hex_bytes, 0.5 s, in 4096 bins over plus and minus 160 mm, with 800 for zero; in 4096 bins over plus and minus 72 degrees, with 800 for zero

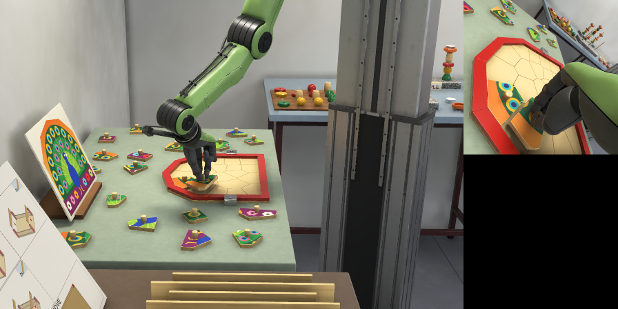R -71 574 1454, 14 99 7, 36 -12 93, 4, tips 15 36 124, 24 53 126, 7 57 125, -10 42 58. Base. Camera 1404, 0 34 94, 100 -1 0

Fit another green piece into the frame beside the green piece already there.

8157EB82481F80F7F0FFF800800800800800800800800800800800800800800800
